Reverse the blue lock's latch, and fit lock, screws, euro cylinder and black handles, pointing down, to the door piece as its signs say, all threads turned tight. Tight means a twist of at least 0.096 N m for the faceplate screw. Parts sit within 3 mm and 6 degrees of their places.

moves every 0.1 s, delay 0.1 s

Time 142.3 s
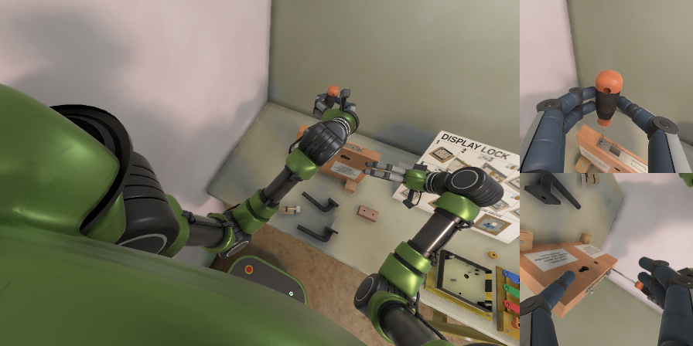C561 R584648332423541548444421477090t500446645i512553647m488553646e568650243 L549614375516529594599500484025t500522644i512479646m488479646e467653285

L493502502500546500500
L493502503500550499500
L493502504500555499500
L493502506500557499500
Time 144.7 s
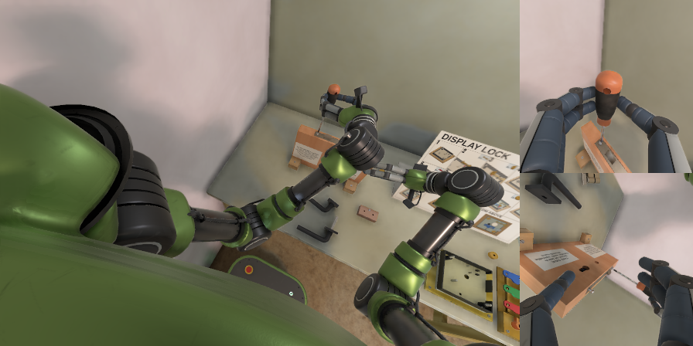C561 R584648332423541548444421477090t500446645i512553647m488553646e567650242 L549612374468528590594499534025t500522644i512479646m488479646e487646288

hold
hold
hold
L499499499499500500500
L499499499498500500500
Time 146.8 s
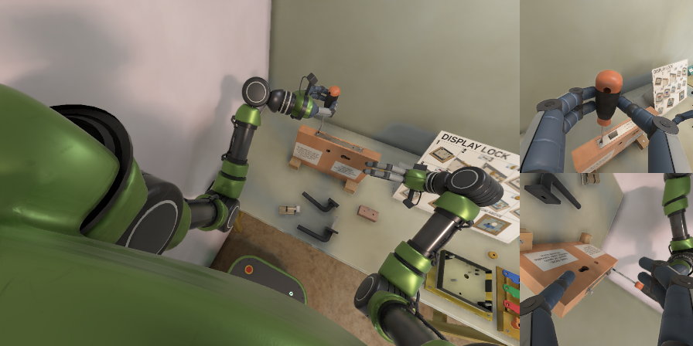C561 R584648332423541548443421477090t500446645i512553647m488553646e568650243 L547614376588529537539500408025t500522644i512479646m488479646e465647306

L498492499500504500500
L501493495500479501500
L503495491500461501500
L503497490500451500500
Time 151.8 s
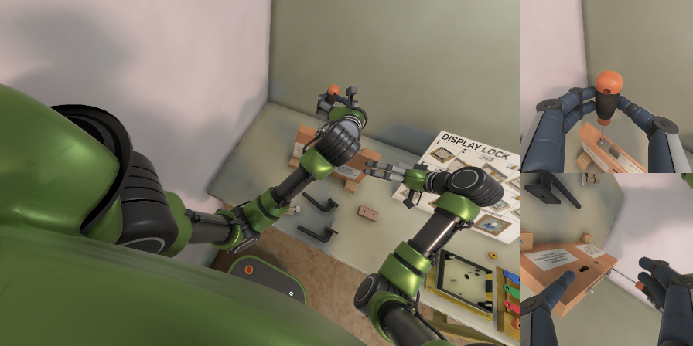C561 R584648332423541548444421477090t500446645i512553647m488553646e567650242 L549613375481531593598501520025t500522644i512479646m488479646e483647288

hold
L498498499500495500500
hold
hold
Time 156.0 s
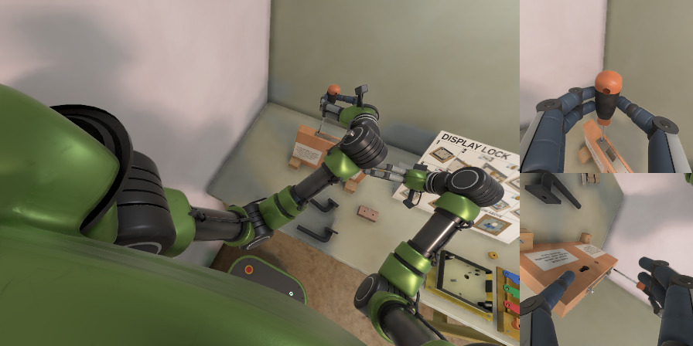C561 R584648332423541548444421477090t500446645i512553647m488553646e567650242 L550613374467531589594500534025t500521644i512479646m488479646e487645289

L499499500
hold
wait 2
L498499499501500500500
L499500499
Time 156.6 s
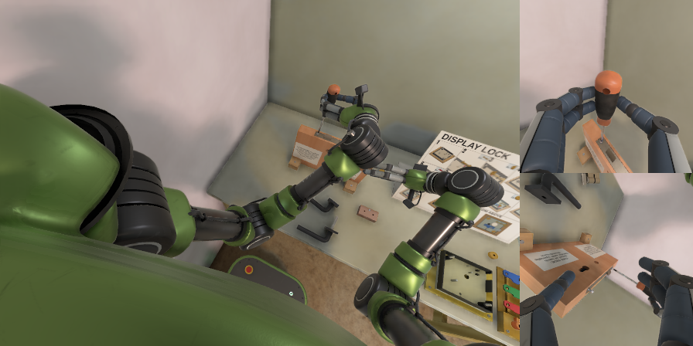C561 R584648332423541548444421477090t500446645i512553647m488553646e567650242 L550612374467531589594500534025t500521644i512479646m488479646e487645289

L499504499502500500500
L499508499501502500500
L497508499501513500500
L494505499500527500500
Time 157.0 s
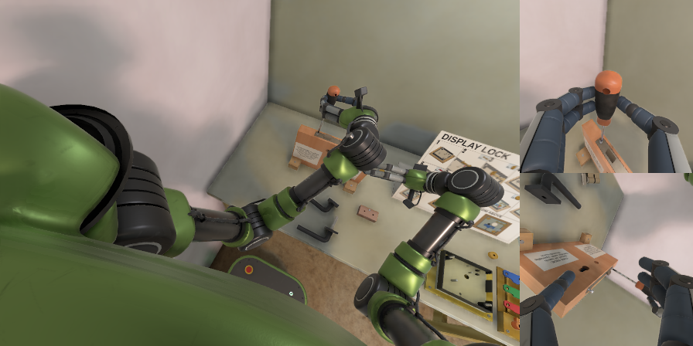C561 R584648332423541548444421477090t500446645i512553647m488553646e567650242 L550614374470530591595500531025t500521644i512479646m488479646e485647288

L491502499500537500500
L490502500500543500500
L490503500500545500500
L491502501500545500500
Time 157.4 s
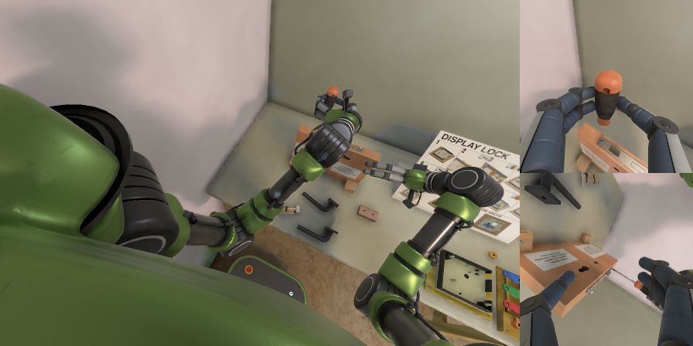C561 R584648332423541548444421477090t500446645i512553647m488553646e567650243 L549615375510530595599501489025t500521644i512479646m488479646e471652286

L492502501500546499500
L493502502500546499500
L493503503500550499500
L493503505500555500500
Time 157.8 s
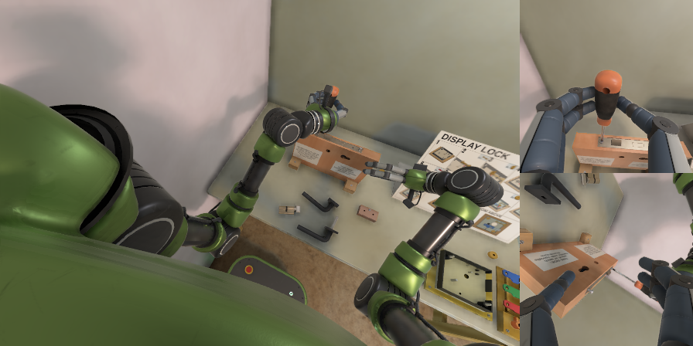C561 R584648332423541548444421477090t500446645i512553647m488553646e567650243 L548615376554530579583500444025t500521644i512479646m488479646e463653289

L493502506500557500500
L493502507500554499500
L493499506500543499500
L494494503500527499500
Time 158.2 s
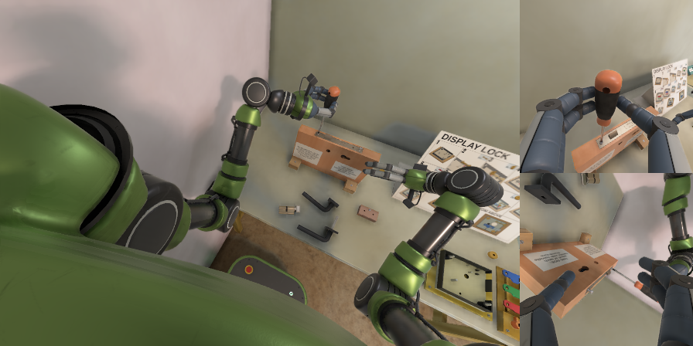C561 R584648332423541548443421477090t500446645i512553647m488553646e568650243 L548615376588529537539501408025t500521644i512479646m488479646e465647306

L497492499500504500500
L501493495500479500500
L503495491500461501500
L503497490500451500500
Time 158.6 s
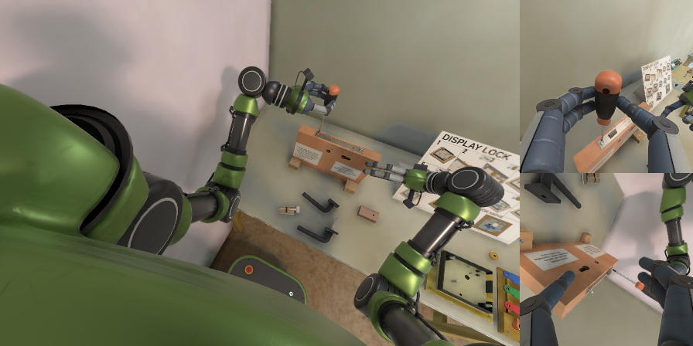C561 R584648332423541548443421477090t500446645i512553647m488553646e567650242 L547614376584530545547500412025t500521644i512479646m488479646e464648303

L503497491500447500500
L503497493501448499500
L504497494501450499500
L504496495502452498500
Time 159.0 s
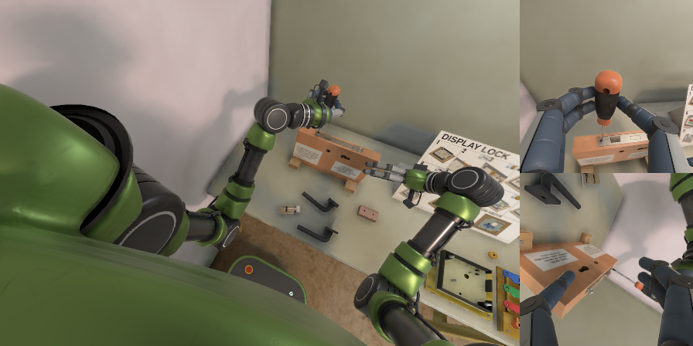C561 R584648332423541548444421477090t500446645i512553647m488553646e567650242 L548614375546532583587501451025t500521644i512479646m488479646e464652288

L505496495502453499500
L506496496502453499500
L507496496502452499500
L507496497502456499500
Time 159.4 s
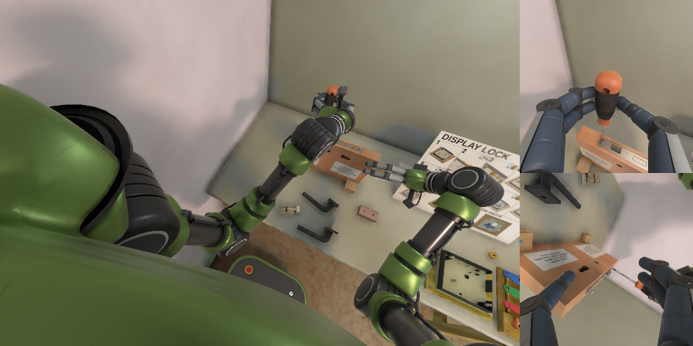C561 R584648332423541548444421477090t500446645i512553647m488553646e567650242 L549614375500531595600501500025t500521644i512479646m488479646e475651287

L505495497502463499500
L503496498502474499500
hold
hold
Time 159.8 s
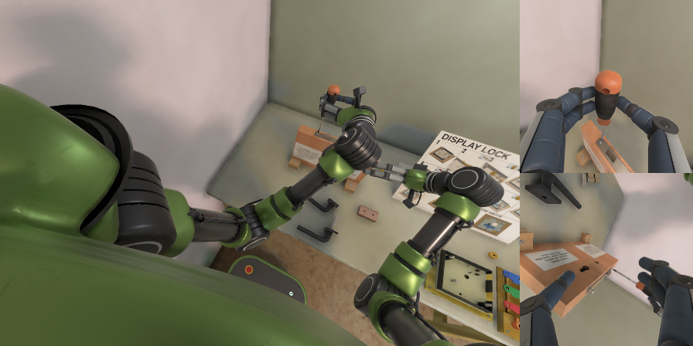C561 R584648332423541548444421477090t500446645i512553647m488553646e567650242 L550613374469529590594500533025t500521644i512479646m488479646e486646288

L498498499500498500500
hold
hold
hold
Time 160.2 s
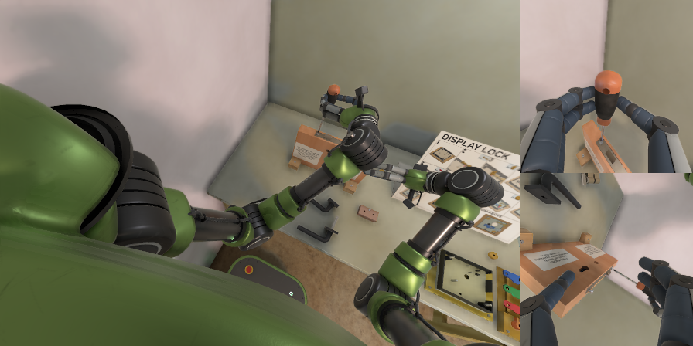C561 R584648332423541548444421477090t500446645i512553647m488553646e567650242 L550613374467530590594500534025t500521644i512479646m488479646e487646288

hold
L498504499
L498507499499503500500
L496509500499516501500
L493506500499532501500
L491503499499542500500
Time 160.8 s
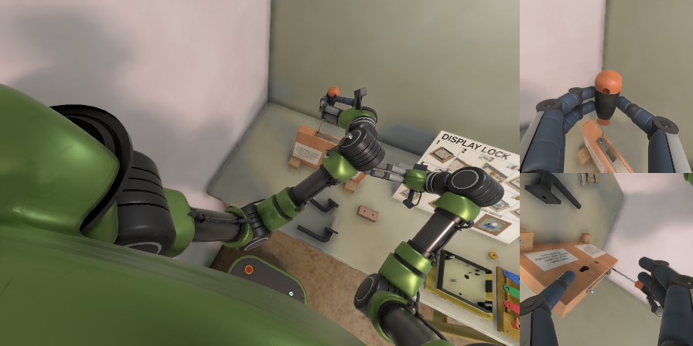C561 R584648332423541548444421477090t500446645i512553647m488553646e567650242 L550615375474530592596501526025t500521644i512479646m488479646e481648287

L490503499499546500500
L490503500500547499500
L491503501500547499500t500472487i500525490m500525490
L492503502500548499500
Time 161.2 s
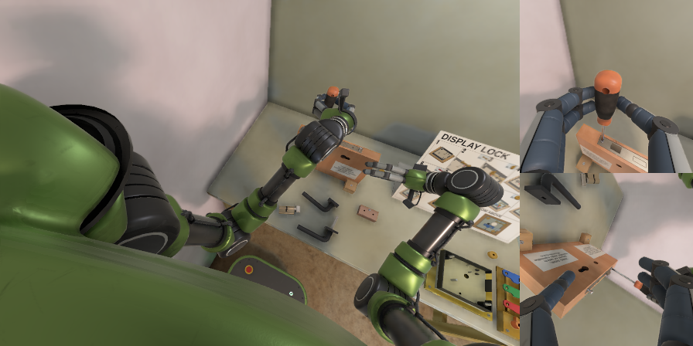C561 R584648332423541548444421477090t500446645i512553647m488553646e568650243 L549615375520531593598501478025t500521644i512479646m488479646e467653286

L493503502500550500500
L493503503500552500500
L493503505500553500500
L493503506500554499500
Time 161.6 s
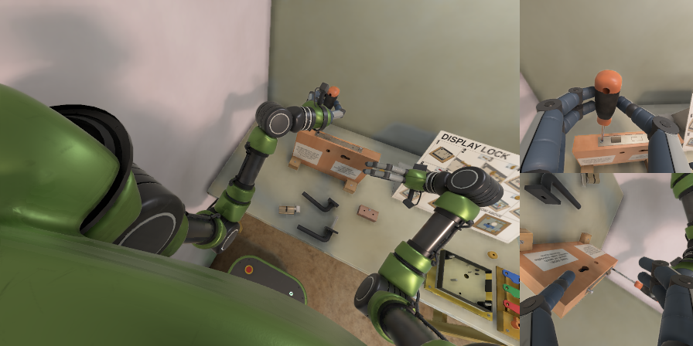C561 R584648333423541548444421477090t500446645i512553647m488553646e568650243 L548615376565531570573502432025t500521644i512479646m488479646e463651295

L493503508500554499500
L493502507500547499500
L494502504499532500500
hold
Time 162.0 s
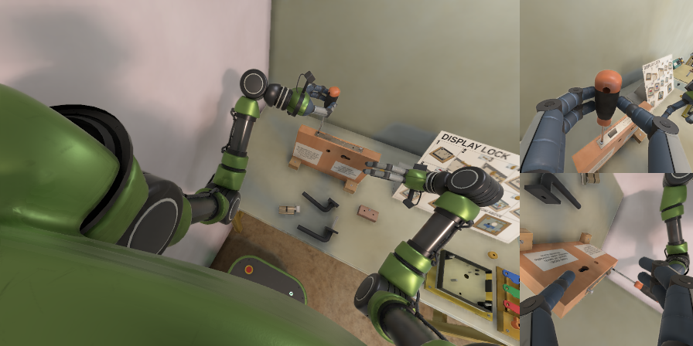C561 R584648332423541548443421477090t500446645i512553647m488553646e568650243 L547615377592529527527501404025t500521644i512479646m488479646e466644313

L498502499
L499502499500503501500
hold
hold
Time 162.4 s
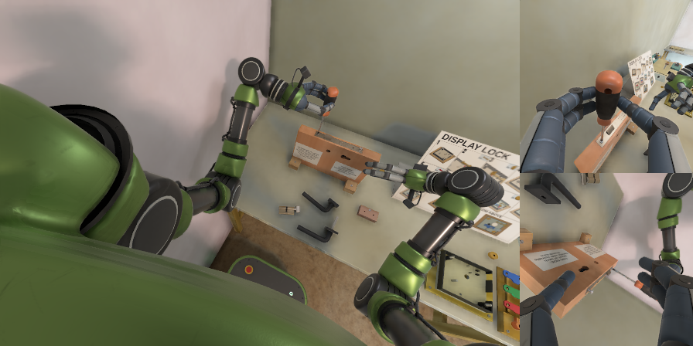C561 R584648332423541548443421477090t500446645i512553647m488553646e567650242 L547615376594529518519501402025t500522644i512480645m488480646e466643315

L499500499500496501500
L500498498500492501500
L500495497
L500493497500493500500
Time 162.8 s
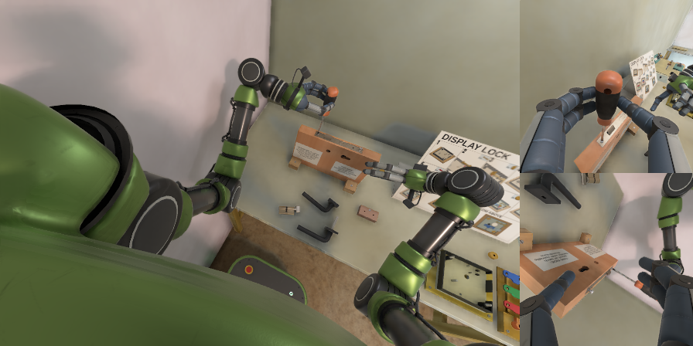C561 R584648332423541548444421477090t500446645i512553647m488553646e567650242 L547615376593530523524501403025t500522644i512480645m488480646e465644312

L501493496501481500500
L503496493500465500500
L504498491500453500500
L504498491500448500500
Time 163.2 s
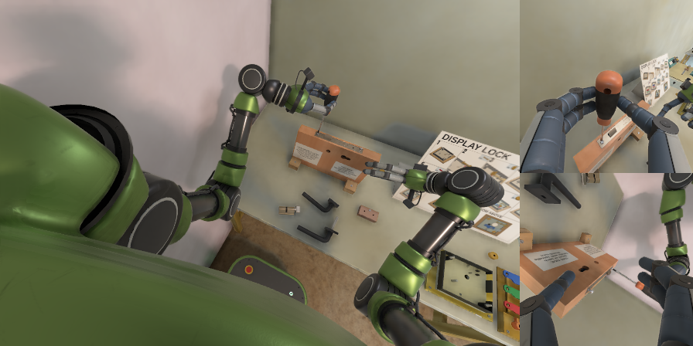C561 R584648332423541548444421477090t500446645i512553647m488553646e567650242 L548614376584531544546501411025t500522644i512480646m488480646e464649301

L503497492501447499500
L503497493501448499500
L503497495502450499500
L504496495502451499500
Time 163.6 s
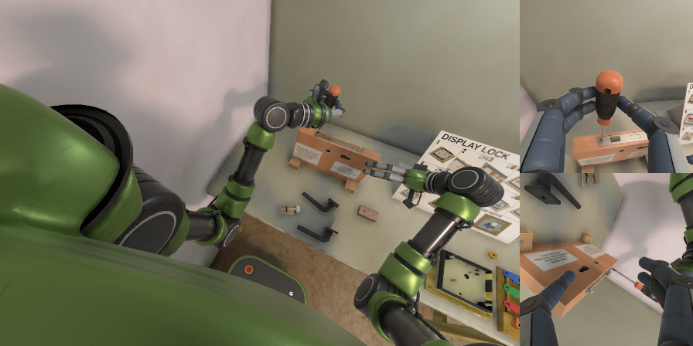C561 R584648332423541548444421477090t500446645i512553647m488553646e567650243 L548614375547532582587501450025t500522644i512480646m488480646e465652288

L506496496502452499500
L507496496502451499500
L507496496502453499500
L505495497502459499500
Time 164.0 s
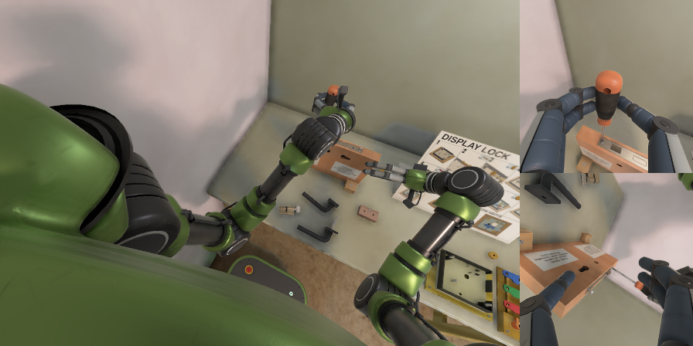C561 R584648332423541548444421477090t500446645i512553647m488553646e567650242 L549614375499532595600502500025t500522644i512480646m488480646e477650287

L503495497502469499500
L501496498502481499500
hold
L498498499
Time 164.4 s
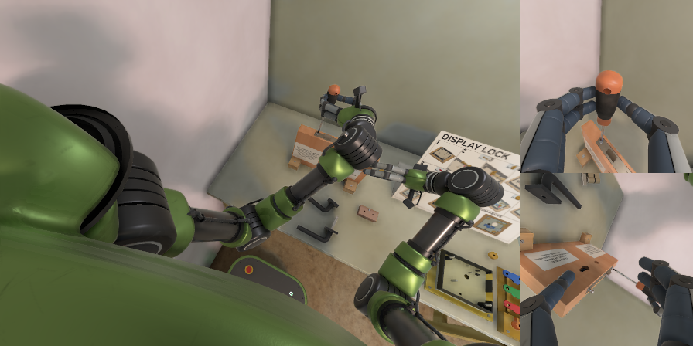C561 R584648332423541548444421477090t500446645i512553647m488553646e567650242 L550613374469530590595501532025t500522644i512480646m488480646e486646288

hold
Lt500470486i500523491m500523491
hold
hold
hold
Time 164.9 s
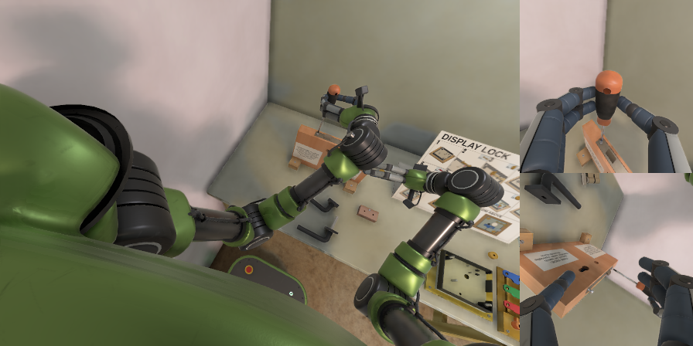C561 R584648332423541548444421477090t500446645i512553647m488553646e567650242 L550613374468530590594500534025t500522644i512479646m488479646e487646288

L498504499500499500500
L498508500500502500500
L496509499500513500500
L494506499500524500500
L494502498500523499500
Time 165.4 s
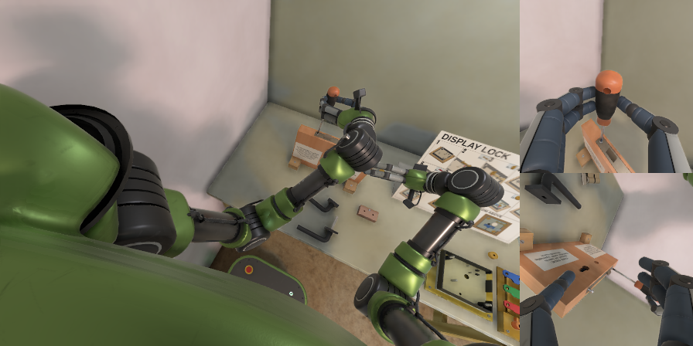C561 R584648332423541548444421477090t500446645i512553647m488553646e567650242 L549615375477529593597501524025t500522644i512479646m488479646e482648287

hold
L498502500500508500500
hold
hold
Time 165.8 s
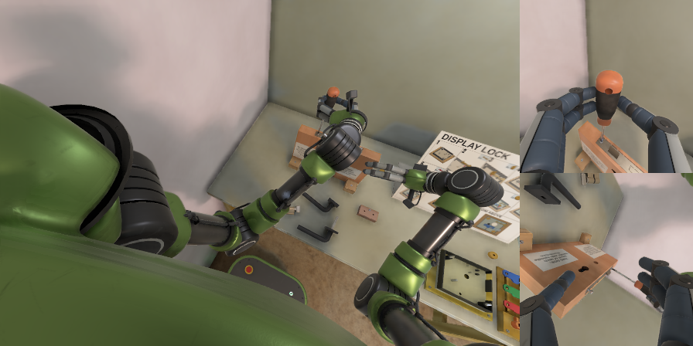C561 R584648332423541548444421477090t500446645i512553647m488553646e567650243 L549615375489529595599500512025t500522645i512480645m488480645e477650286

hold
L497502499499508500500
L496502499499513500500
L496502500499513500500t500469484i500522492m500522492
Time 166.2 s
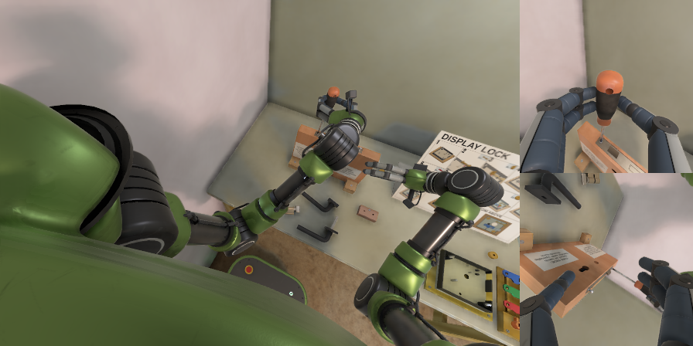C561 R584648332423541548444421477090t500446645i512553647m488553646e567650243 L549615375494529595600500506025t500523645i512480645m488480645e475650286

hold
hold
hold
hold
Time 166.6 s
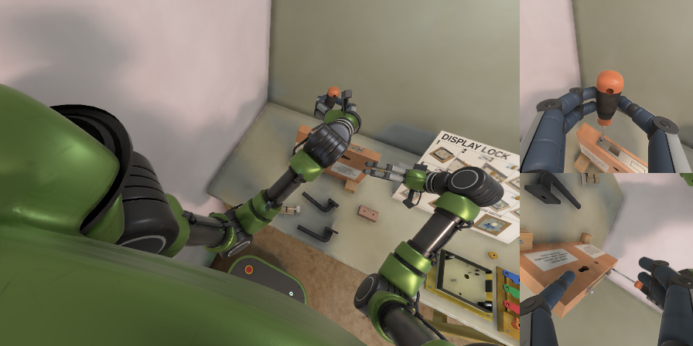C561 R584648332423541548444421477090t500446645i512553647m488553646e567650243 L549615375500530596600500500025t500523645i512480645m488481645e473651286

hold
L500498499500495501500
L502493499500489501500
L505481497501488501500
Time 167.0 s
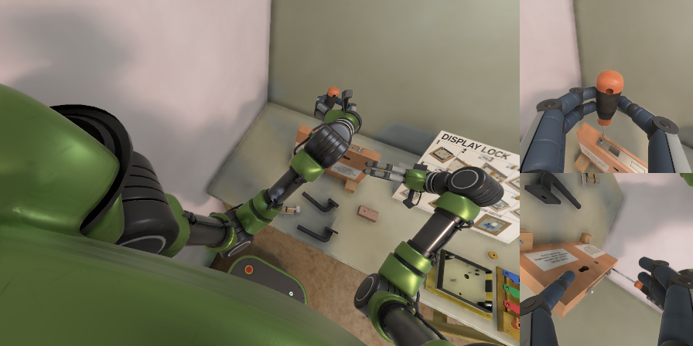C561 R584648332423541548444421477090t500446645i512553647m488553646e567650242 L549614375495530595600500505025t500523645i512480645m488480645e475651286

L511469494502491500500
L528464483504495499500
L547473473503497499500
L564481465t500472486i500525490m500525490
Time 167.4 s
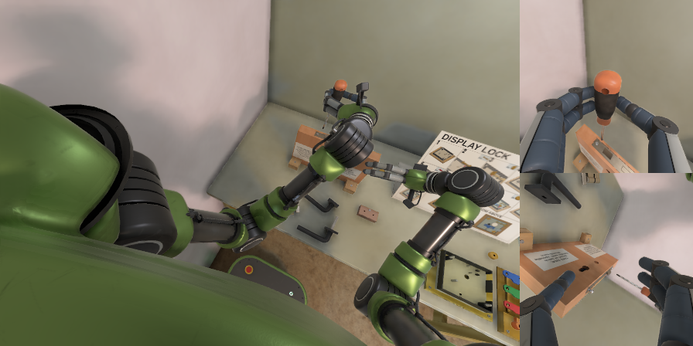C561 R584648332423541548444421477090t500446645i512553647m488553646e567650242 L556606371487527595599500513025t500520643i512478647m488478647e486646288

L573487462501500499500
L571495463498499499500
L561502467497497500500
L541511476497497500500
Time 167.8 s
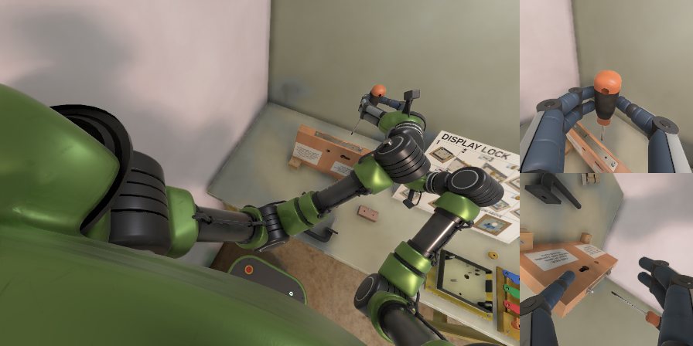C561 R584648332423541548444421477090t500446645i512553647m488553646e567650242 L578603359485528595599500515025t500520643i512478647m488478647e501638285

L521518486498498500500
L507516494
L500510498499500500500
hold
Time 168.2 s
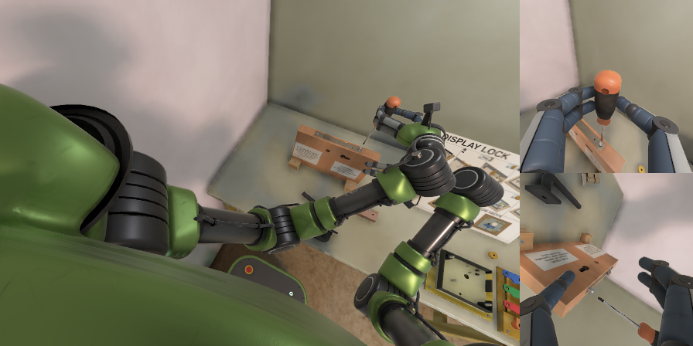C561 R584648332423541548444421477090t500446645i512553647m488553646e567650242 L584608356483530594598500517025t500520643i512478647m488478647e504637284

hold
hold
hold
hold
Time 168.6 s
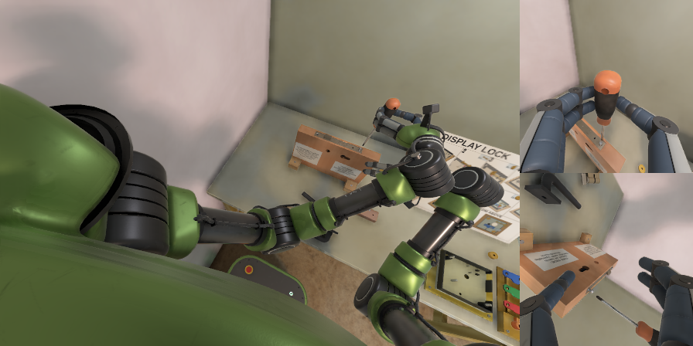C561 R584648332423541548444421477090t500446645i512553647m488553646e567650242 L584609356484530594599500517025t500520643i512478647m488478647e504637284

hold
L499503501499500501500
L499507502
L499511501498500501500
L499512500499502501500
L497509500499514501500
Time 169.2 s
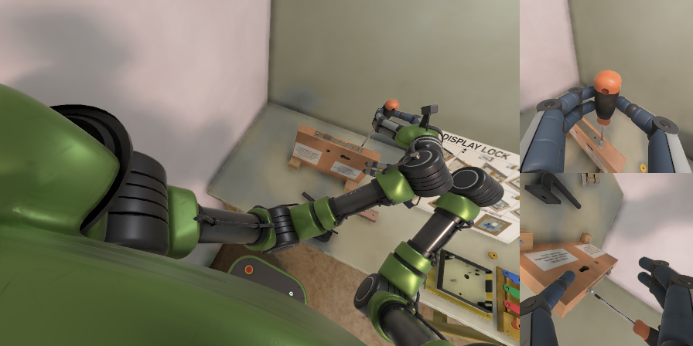C561 R584648332423541548444421477090t500446645i512553647m488553646e567650242 L584611356483531594599502517025t500520643i512478647m488478647e503637284

L494505500500527500500
L491505500499539500500
L490505500500545500500
L491504501500549500500
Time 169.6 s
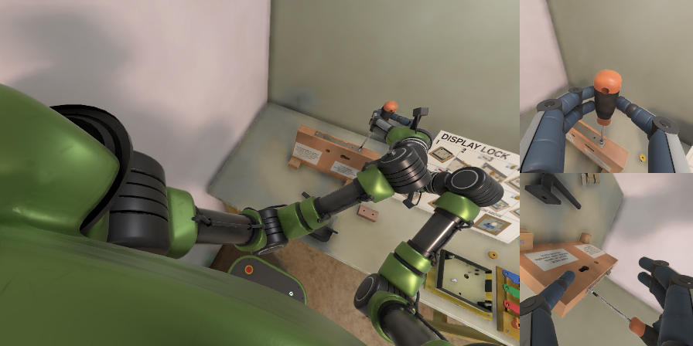C561 R584648332423541548444421477090t500446645i512553647m488553646e567650243 L584613357510532594599503489025t500520643i512478646m488479647e491645286

L492504502500549500500t500473487i500526488
L492503502500550500500
L493504503500551500500
L493504504500555500500
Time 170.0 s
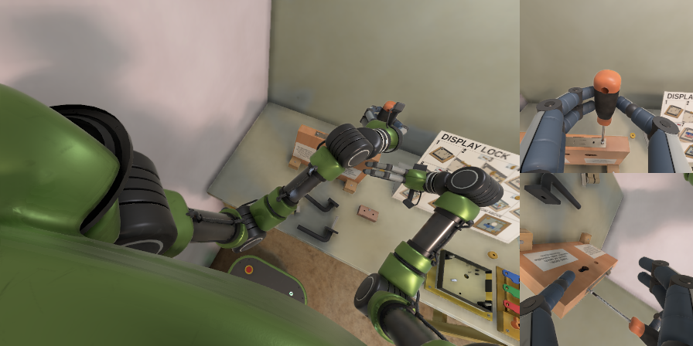C561 R584648332423541548444421477090t500446645i512553647m488553646e568650243 L583613357556532577580503441025t500520643i512478646m488479647e480648291

L493503505500557500500
L493503506499556499500
L493502506499550499500
L494498504499535499500
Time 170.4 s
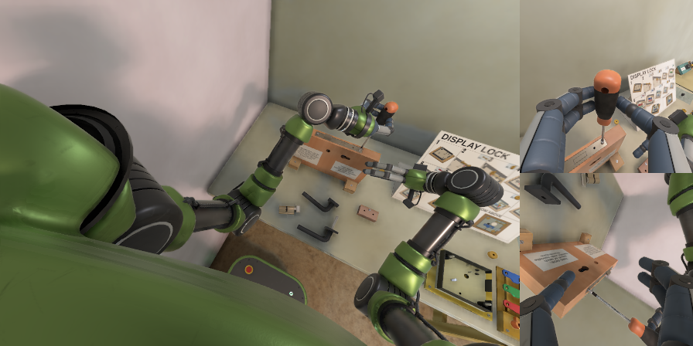C561 R584648332423541548443421477090t500446645i512553647m488553646e568650243 L583613358589532533534503406025t500520643i512478646m488479647e480643306

L496494501500517500500
L499494497500491500500
L502494493500469500500
L502496490501454500500
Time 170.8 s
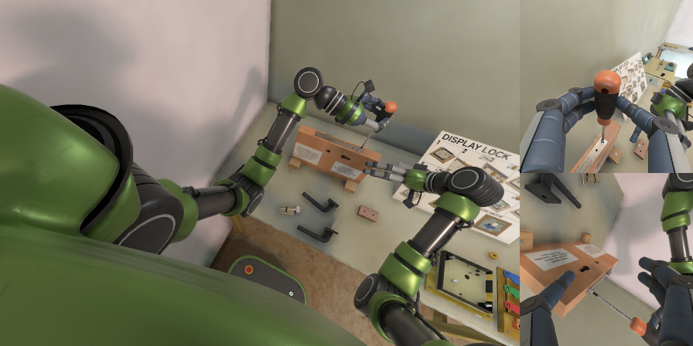C561 R584648332423541548444421477090t500446645i512553647m488553646e567650242 L582612357593532520520502402025t500520643i512478646m488479647e480643306

L502497490501448500500
L502497492501446499500
L503497494501447498500
L504496495501448498500
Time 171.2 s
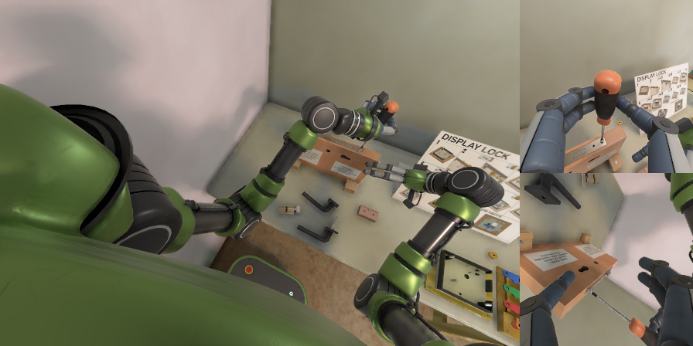C561 R584648332423541548444421477090t500446645i512553647m488553646e567650243 L583612357568533565569503427025t500520643i512478646m488479647e480648292

L505496495501449498500
L505496496501449499500
L506496496502448499500
L505496496502453499500
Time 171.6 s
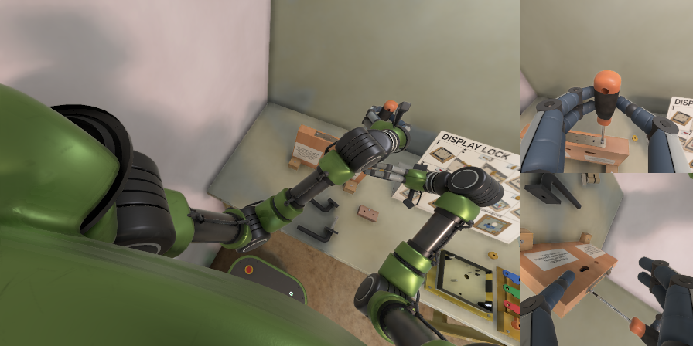C561 R584648332423541548444421477090t500446645i512553647m488553646e567650242 L584612357523533591597503474025t500520643i512478646m488479647e491644286

L505495496502461499500
L502496497502474499500t500473488m500526489
hold
hold
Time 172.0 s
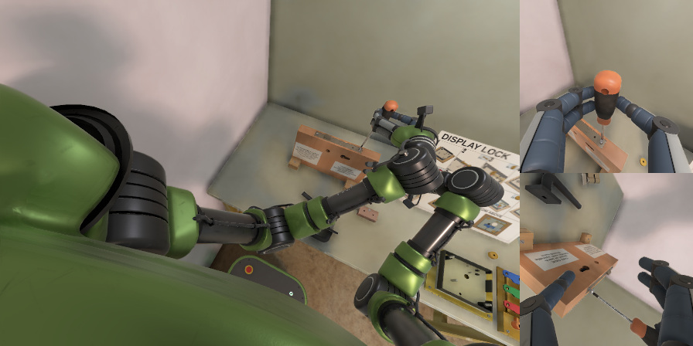C561 R584648332423541548444421477090t500446645i512553647m488553646e566650242 L584611356486531594599502514025t500521643i512478646m488479647e503637284

L498498499
hold
hold
hold
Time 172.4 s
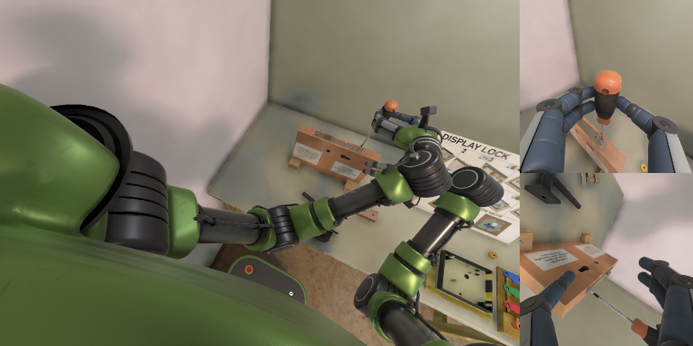C561 R584648332423541548444421477090t500446645i512553647m488553646e567650242 L584611356483531594599502517025t500521644i512479646m488479647e504637284

hold
hold
L498499500499500500500
L498500500
L498503500499500499500
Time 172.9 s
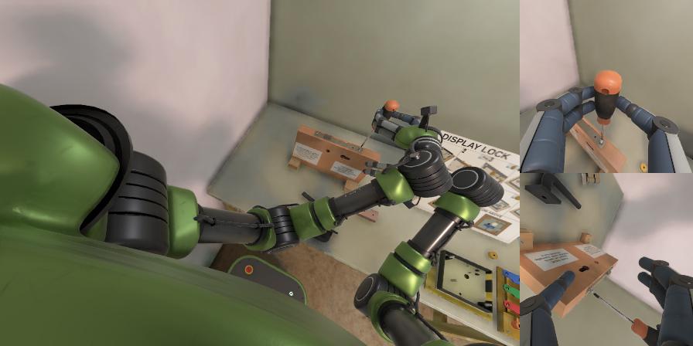C561 R584648332423541548444421477090t500446645i512553647m488553646e567650242 L584611356483531593599502517025t500521644i512479646m488479647e504637284

L498507499500502499500
L496507499500513500500
L494505499500527500500
L492504500499539500500
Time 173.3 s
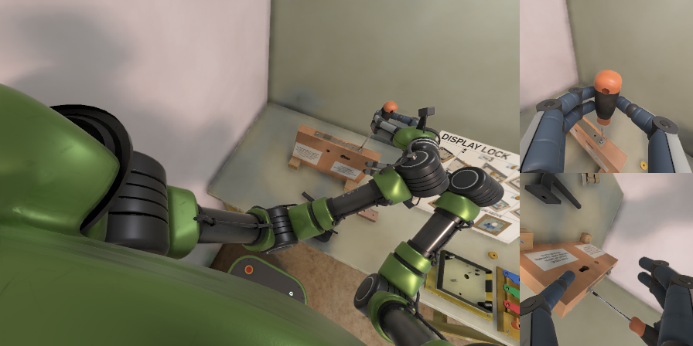C561 R584648332423541548444421477090t500446645i512553647m488553646e567650242 L584613356489532594599502511025t500521644i512479646m488479647e499640284

L490503501499546500500
L490504501500549500500
L491504502500550500500
L492504502500550500500
